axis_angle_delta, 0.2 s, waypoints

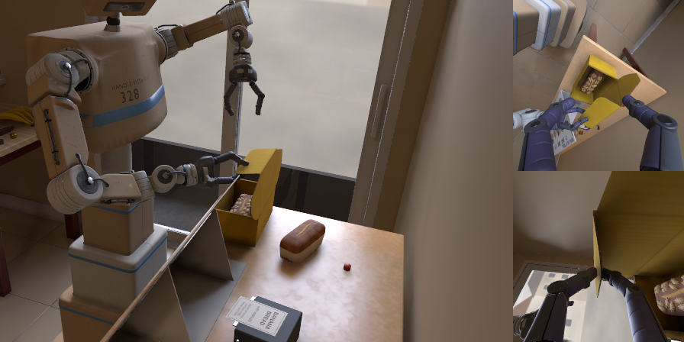R 453 -42 1078, 75 66 5, 7 0 -100, 0, tips 0 -8 146, 0 6 146. L 376 170 1171, 23 -33 -91, 81 58 0, 72, tips 0 45 146, 0 -44 146. Base. Camera 798 -1189 1628, -23 87 -42, 95 30 8

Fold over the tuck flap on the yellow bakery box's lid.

right position: 0.0 0.0 0.0; thumb: 0.0 0.7 -0.3; index: 0.0 -0.6 -0.2
left position: 0.4 0.0 0.0; rotation: 0.29 -0.37 -0.88 1.1; gripper: 6.9; thumb: 0.0 -0.6 0.0; index: 0.0 0.6 0.0
base: 0.0 0.0 0.0
